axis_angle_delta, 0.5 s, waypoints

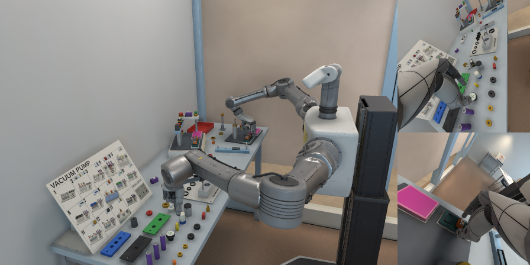R 460 -618 829, 0 0 -100, -98 17 0, 18, tips 15 26 134, 16 75 136, 7 46 79, -11 43 71. L 545 376 932, 0 0 -100, -59 81 0, 18, tips 15 -27 134, 17 -75 135, 7 -47 80, -11 -44 71. Base. Camera 145 1240 1583, 31 -88 -36, -95 -31 -5

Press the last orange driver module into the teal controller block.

right position: 6.0 2.4 11.5; rotation: 0.00 0.00 -1.00 23.3; gripper: 1.8; thumb: 0.0 0.0 0.0; index: 0.0 0.0 0.0; middle: 0.0 0.0 0.1; ring: 0.0 0.0 0.1
left position: 0.0 0.0 0.0; rotation: -0.98 -0.21 0.01 0.1; gripper: 1.8; thumb: 0.0 0.0 0.0; index: 0.0 0.0 0.1; middle: 0.0 0.0 0.0; ring: 0.0 0.0 0.0
base: 0.0 0.0 0.0
